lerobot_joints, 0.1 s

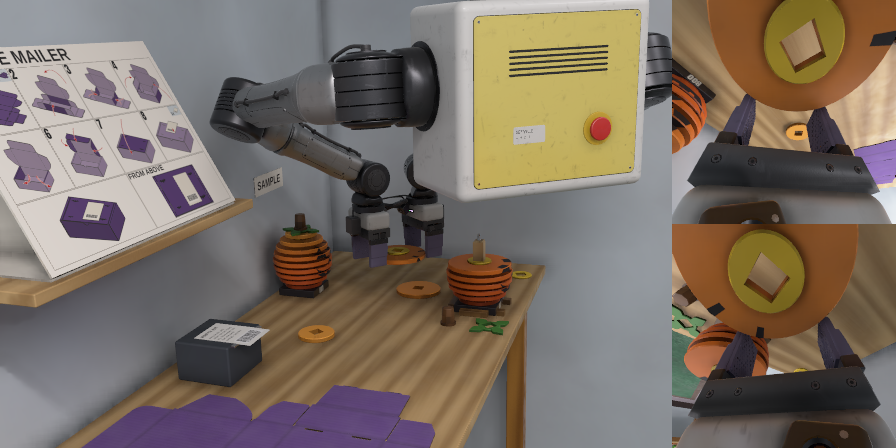R joints 67 20 -94 91 67 -80 -25, 493 -39 122, 1 -1 -100, 99 14 1, 76. L joints 85 24 -119 99 79 -61 -2, 473 95 122, 0 2 -100, -99 -15 0, 65. Torso joints 431. Base. Camera -1031 609 592, 93 -27 -24, -29 -95 -5
{"right_j1.pos": 67.2, "right_j2.pos": 20.2, "right_j3.pos": -93.6, "right_j4.pos": 90.9, "right_j5.pos": 67.4, "right_j6.pos": -79.6, "right_j7.pos": -24.6, "right_grip.pos": 81, "left_j1.pos": 84.7, "left_j2.pos": 24.0, "left_j3.pos": -119.0, "left_j4.pos": 99.1, "left_j5.pos": 78.8, "left_j6.pos": -61.1, "left_j7.pos": -1.8, "left_grip.pos": 69, "t1.pos": 431.3, "forward.pos": 0.0, "left.pos": 0.0, "turn_left.pos": 0.0}

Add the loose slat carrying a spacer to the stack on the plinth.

{"right_j1.pos": 69.6, "right_j2.pos": 26.5, "right_j3.pos": -92.1, "right_j4.pos": 101.2, "right_j5.pos": 69.6, "right_j6.pos": -82.5, "right_j7.pos": -22.0, "right_grip.pos": 81, "left_j1.pos": 88.0, "left_j2.pos": 21.3, "left_j3.pos": -116.7, "left_j4.pos": 104.0, "left_j5.pos": 80.9, "left_j6.pos": -64.1, "left_j7.pos": 3.6, "left_grip.pos": 68, "t1.pos": 430.5, "forward.pos": 0.1, "left.pos": -0.1, "turn_left.pos": 0.0}
